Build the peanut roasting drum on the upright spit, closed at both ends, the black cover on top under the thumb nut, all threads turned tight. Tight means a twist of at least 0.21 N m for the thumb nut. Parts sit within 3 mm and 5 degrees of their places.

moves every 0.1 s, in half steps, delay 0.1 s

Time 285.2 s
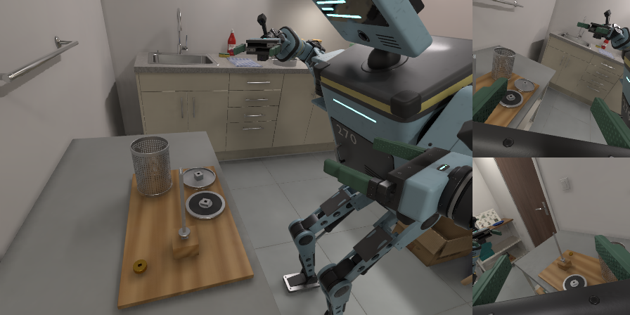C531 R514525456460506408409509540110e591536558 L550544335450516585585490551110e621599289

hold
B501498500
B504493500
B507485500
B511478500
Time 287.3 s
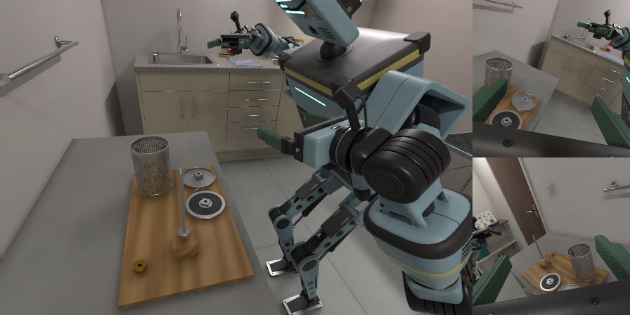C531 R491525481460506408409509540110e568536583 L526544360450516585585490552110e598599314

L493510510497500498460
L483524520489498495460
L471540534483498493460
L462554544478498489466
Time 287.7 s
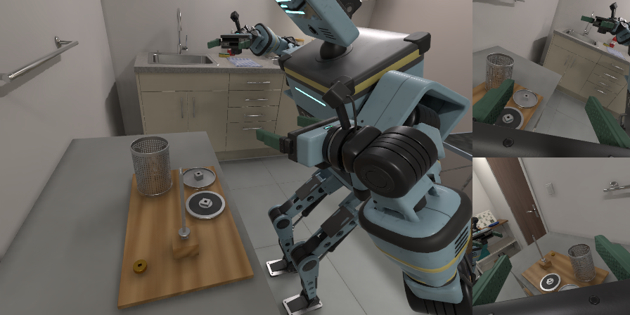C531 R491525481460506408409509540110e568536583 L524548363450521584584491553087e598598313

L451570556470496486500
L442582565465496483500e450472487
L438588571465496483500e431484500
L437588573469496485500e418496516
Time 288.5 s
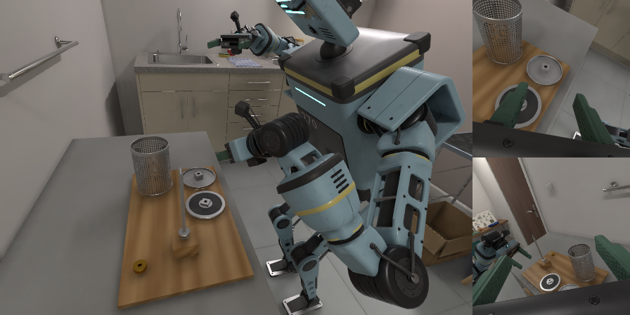C531 R491525481460506408409509540110e568536583 L500583392456562564581498558060e574595316

L437584576487498494500
L436582577491498496500
L439582577
L440578575
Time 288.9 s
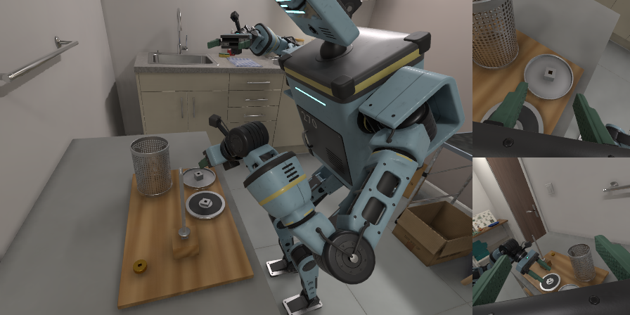C531 R491525481460506408409509540110e568536583 L486600408457569558580500560060e561601330

L447570565498500499500
L456558555
L467540540
L479528527
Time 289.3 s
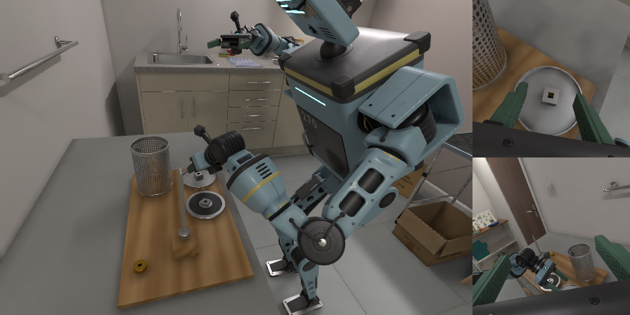C531 R491525481460506408409509540110e568536583 L476614421458570557581500559060e554605343

L490514515
L497504505
hold
hold
L502514501
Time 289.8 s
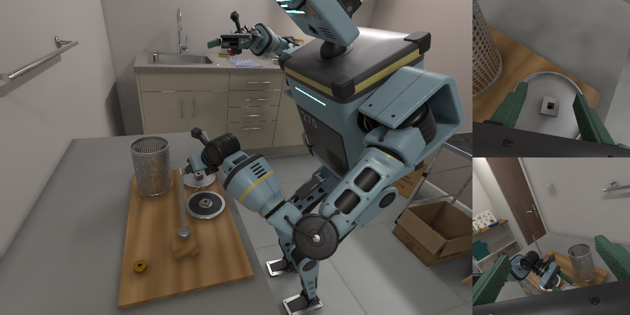C531 R491525481460506408409509540110e568536583 L474617424458570557580500560060e552606346

L504528501500502500500
L506534502
L503530502502502501460
L502520501500502503460
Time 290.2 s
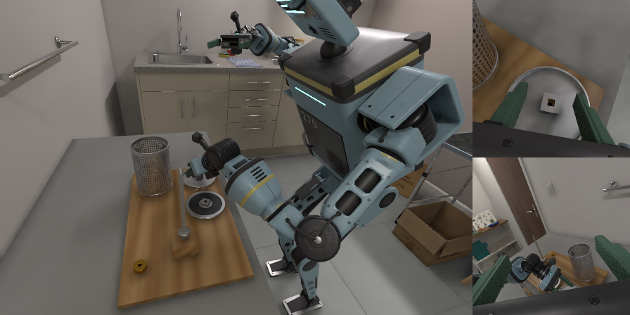C531 R491525481460506408409509540110e568536583 L474621424458570558581500559060e554608346

L501508498500500500460
L500500500500500500473
hold
hold
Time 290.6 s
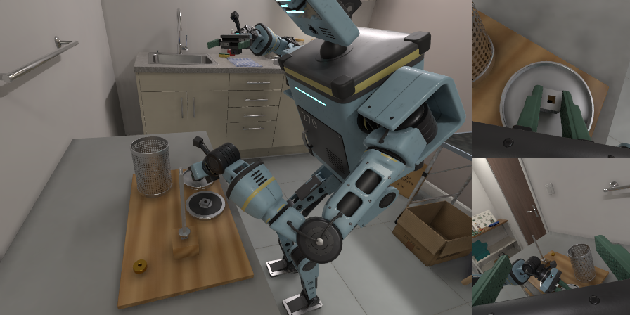C531 R491525481460506408409509540110e568536583 L475624424458570558581500558024e556609346

hold
hold
L501484498
L501466496500498500500
L501444488500490500500
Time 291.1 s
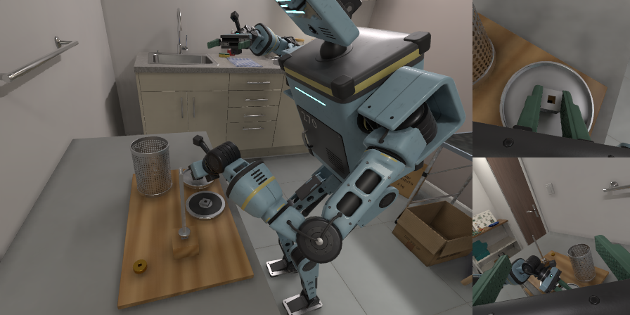C531 R491525481460506408409509540110e568536583 L475622424458570558581500558023e555608346

L503426478500482500500
L505406462500472500500
L505394447500462500500
L503390436500452500500
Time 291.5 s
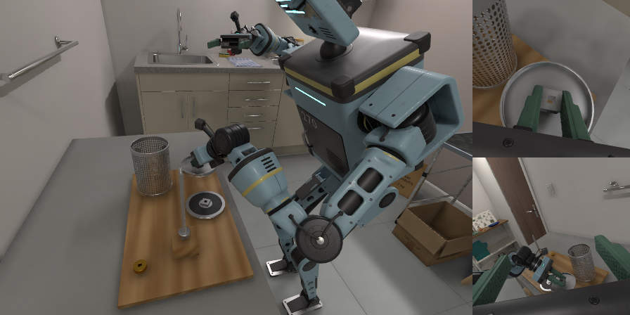C531 R491525481460506408409509540110e568536583 L476604418449570551570500571023e553605343

L503392429498446499500e467466494
L502394421500442497500e462458495
L502398413501438498500e459430471
L502406406500434500500e464394443
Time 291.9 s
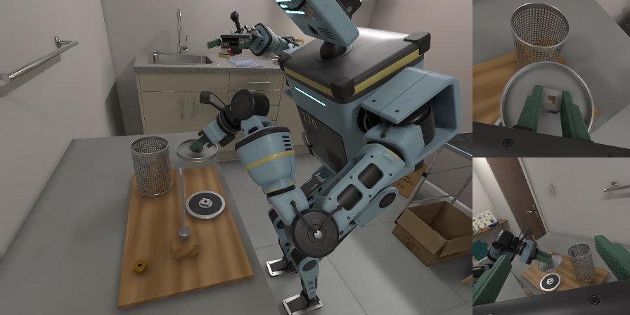C531 R491525481461506408409509540110e568537583 L476581402434570526537500593023e546597341

L501414401498432499500e473376434
L501428408500438500500e483386451
L501444422500446500500e492408463
L501464442500458500500e497430473
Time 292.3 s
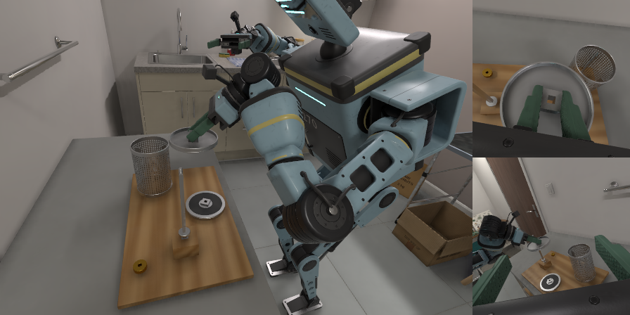C531 R491525481460506408409509540110e568536583 L477565382429570493490500599023e541574329

L502476460500472500500e501448481
L501488478500486500500e501472491
L500494493
hold
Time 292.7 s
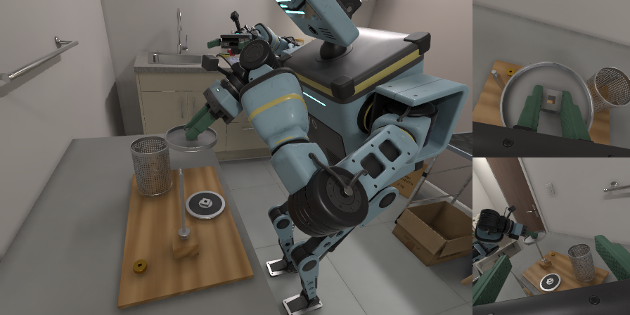C531 R491525481460506408409509540110e568536583 L477561374431570480472500596023e541563325

hold
L499500487e512488484
L497500469e527476465
L498500447e545468451
L497500432e554476448
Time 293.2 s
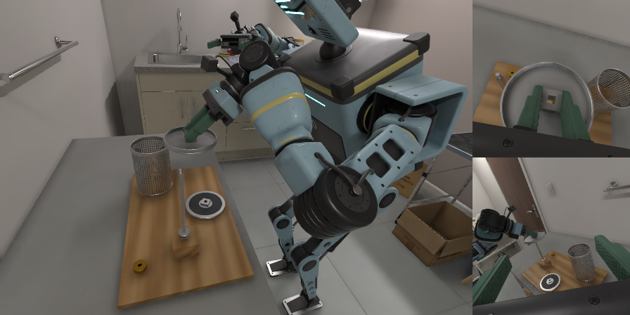C531 R491525481460506408409509540110e568537583 L476561371431570480472500596023e543560321

L497504424e558492453
L496504429
L496506446
L496510463
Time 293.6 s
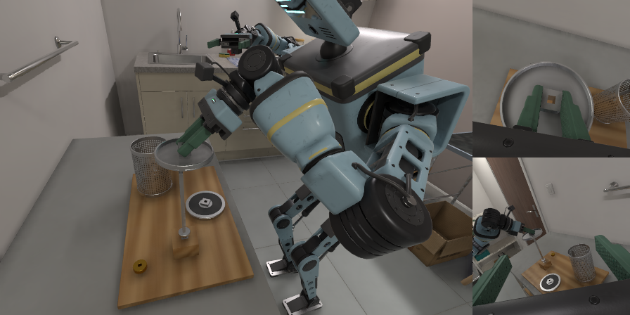C531 R491525481460506408409509540110e568536583 L476561356431570480472500596023e555557311

L498506482499500502500
hold
hold
hold
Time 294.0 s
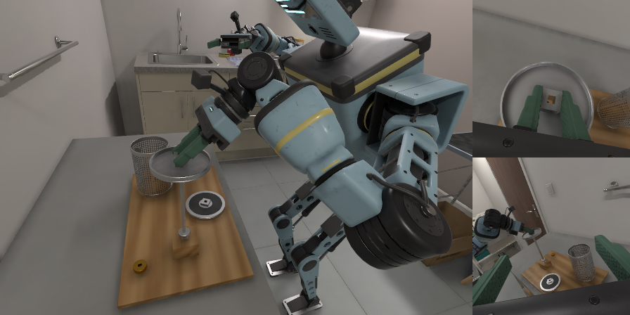C531 R491525481460506408409509540110e568536583 L475563351431570480472500596023e558558309

L500502500
L498506499
L498508496
L497508493
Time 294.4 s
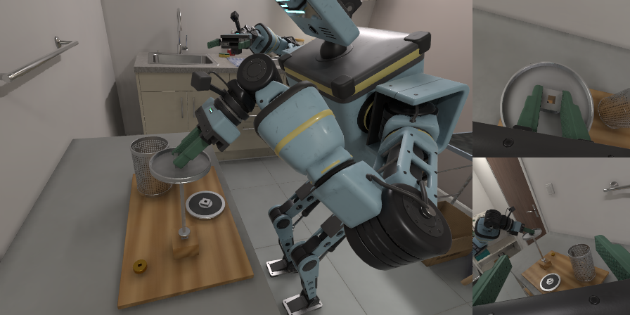C531 R491525481460506408409509540110e568536583 L475564351431570480472500596023e559559309

L498508496
L500510497
L500510500
L500510500
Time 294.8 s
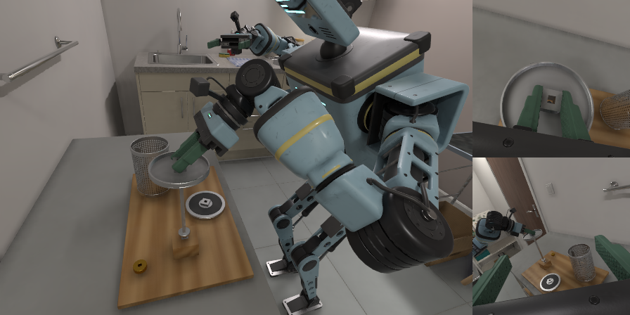C531 R491525481460506408409509540110e568536583 L474566350431570480472500596023e559560309

L502510501
L502512501
L502512501
L500510500
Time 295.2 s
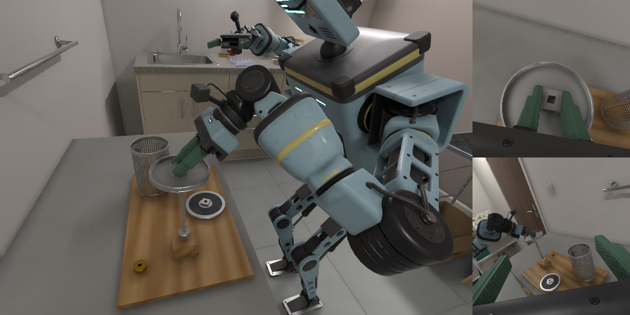C531 R491525481460506408409509540110e568536583 L475568350431570480472500596023e560561309

L500506500
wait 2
L500500500
hold
L500508500
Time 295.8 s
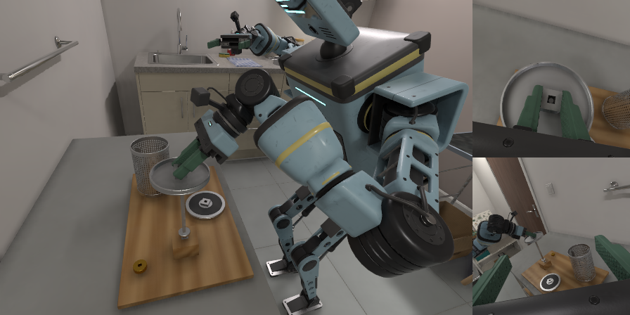C531 R491525481460506408409509540110e568536583 L475570350431570480472500596023e560562309

L500520500
L500538500
L500556500
L500572500
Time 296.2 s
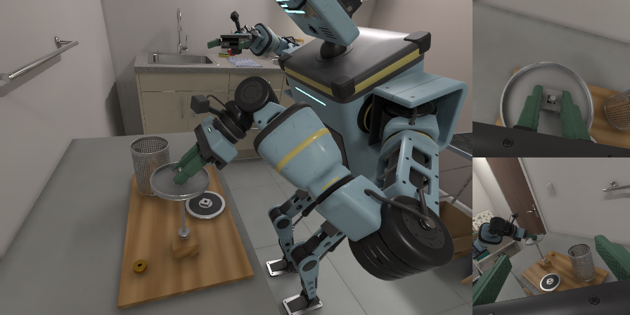C531 R491525481460506408409509540110e568536583 L475574350431570480472500596023e562564309

L500580500
L500582500
L500582500e517528500
L502576501
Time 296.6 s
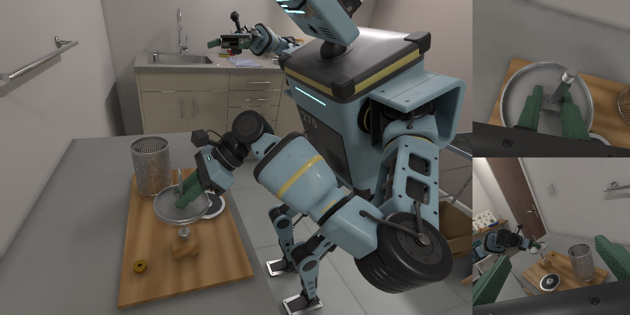C531 R491525481460506408409509540110e568536583 L474591350431570480472500596023e566572309

L502568501498500499500
L500552500
L500536500
L502524501
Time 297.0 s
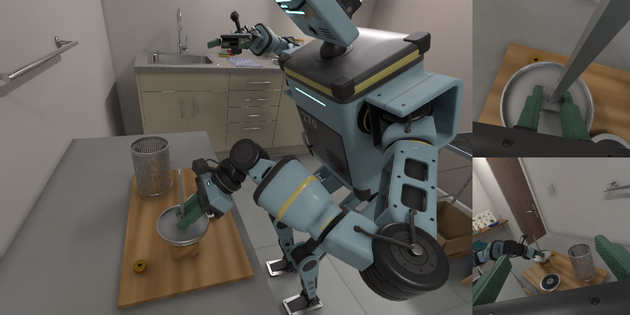C531 R491525481460506408409509540110e568536583 L474605350431570480472500596023e568577309

L500518500
L500512500
hold
hold
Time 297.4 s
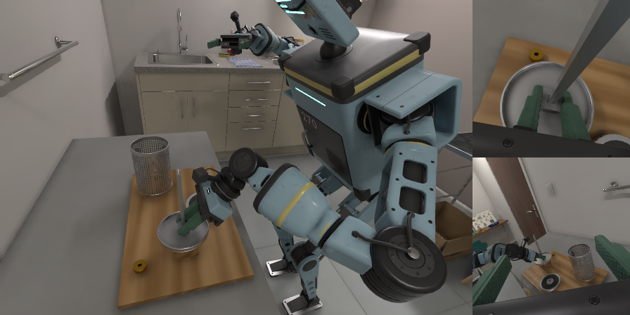C531 R491525481460506408409509540110e568536583 L475610350431570480472500596023e569579310

hold
L500500500500500500522
hold
L500498500
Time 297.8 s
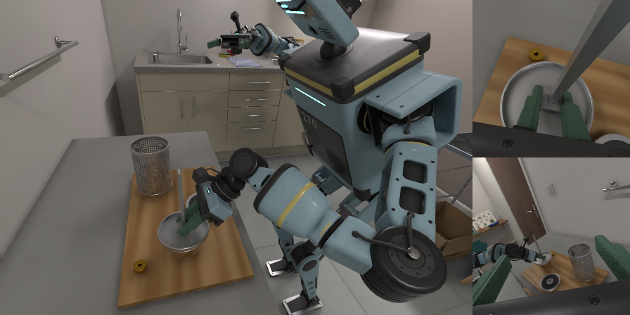C531 R491525481460506408409509540110e568537583 L475610350431570480472500596030e569579310

hold
hold
hold
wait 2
L510490502
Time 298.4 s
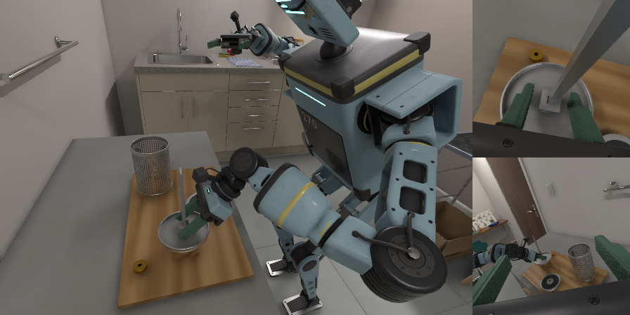C531 R491525481460506408409509540110e568537583 L475610350431570480472500596045e569579310

L524474507
L536454515
L542438524
L538416539e477468498
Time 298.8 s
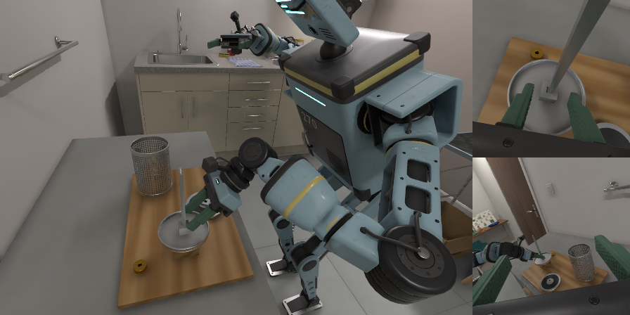C531 R491525481460506408409509540110e568537583 L480602353431570480473500596045e570577308

L530400555500502500500e450462512
L514396574500504500500e423462529
L498402587501508498500e406458546
L473420601501512496500e398442558
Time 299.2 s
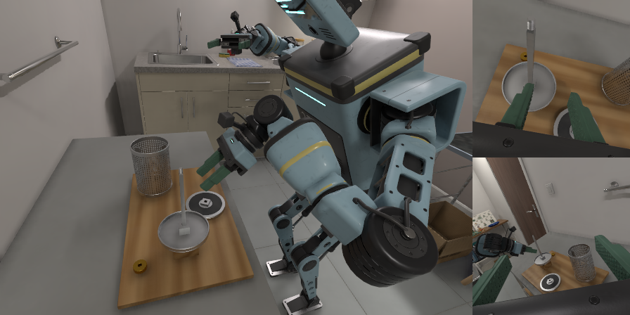C531 R491525481460506408409509540110e568537583 L486582366431570482475500597045e561570310

L451444608501516496500e403446569
L431474608500520497500e415470575
L419500604501524496500e430492575
L411518599502524497500e441504576
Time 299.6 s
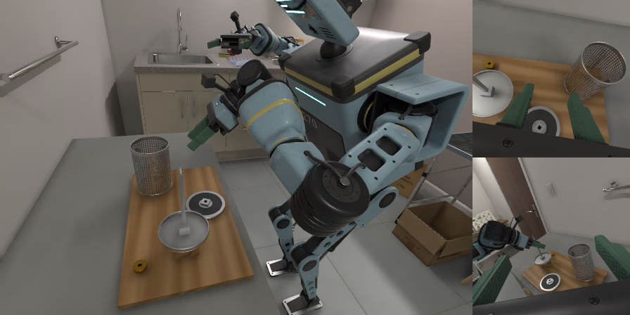C531 R491525481460506408409509540110e568536583 L474572388431572490487501599045e541561324

L409528595501524498500e451506573
L408534592501526498500
L412534587501524498500
L421532577501522498500
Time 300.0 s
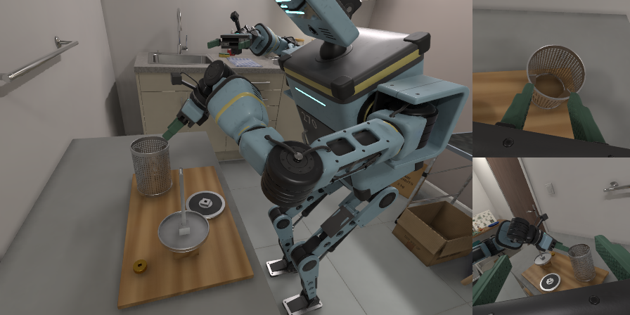C531 R491525481460506408409509540110e568536583 L457577406432574501503501600045e529561341

L433526563501518498500
L452520544501514498500
L468514529500510500500
L482506515
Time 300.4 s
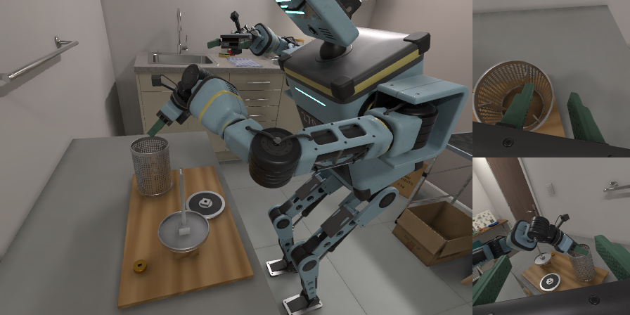C531 R491525481460506408409509540110e568536583 L442583421435575511517501599045e523561355

hold
hold
hold
L501514498
L500528497
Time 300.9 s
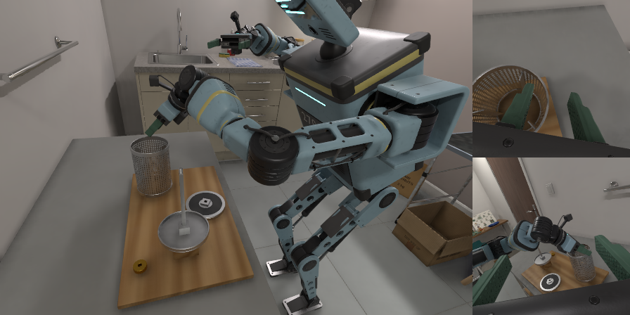C531 R491525481460506408409509540110e568537583 L440583422435575512518501598045e523561357

L500540497
L500544497502498501500
L500542497
L500534497500500500460
